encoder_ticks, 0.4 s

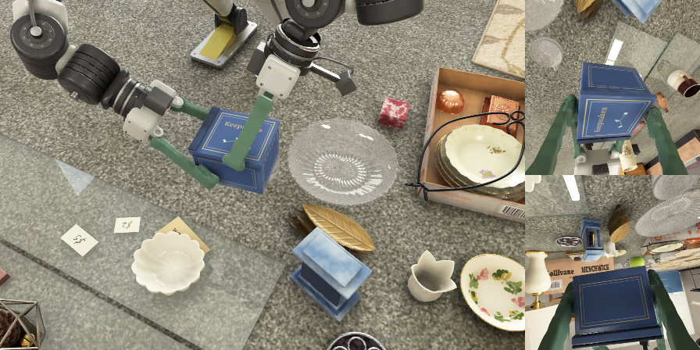R joints 76 -9 -39 34 -55 -2 -20, 544 202 235, -9 89 -46, -99 -11 -3, 105. L joints 43 29 -10 112 -70 -50 11, 537 246 288, 31 -30 -90, 95 18 27, 112. Torso joints 19. Camera 946 470 810, -54 -26 -80, -42 91 -1
2908,1944,1600,2438,1426,2023,1825,105,2541,2375,1936,3326,1248,1484,2178,112,19

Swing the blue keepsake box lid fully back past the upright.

2906,1946,1601,2444,1425,2021,1827,85,2570,2385,1921,3312,1207,1499,2224,116,19
